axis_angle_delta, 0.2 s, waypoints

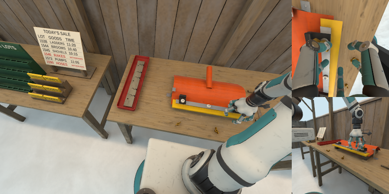R 437 -257 107, 1 0 -100, -69 73 -1, 75, tips 0 -49 147, 42 -14 146, 26 36 147, -25 35 147, -42 -13 147. Base. Camera 9 198 833, 52 10 -85, 20 -98 0

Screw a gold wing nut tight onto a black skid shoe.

position: 1.3 1.5 0.0; rotation: 0.02 0.07 -1.00 3.3; gripper: 7.0; thumb: 0.0 0.6 -0.1; index: 0.0 0.0 0.0; middle: 0.0 0.0 0.0; ring: 0.0 0.0 0.0; little: 0.0 0.0 0.0
base: 0.0 0.0 0.0
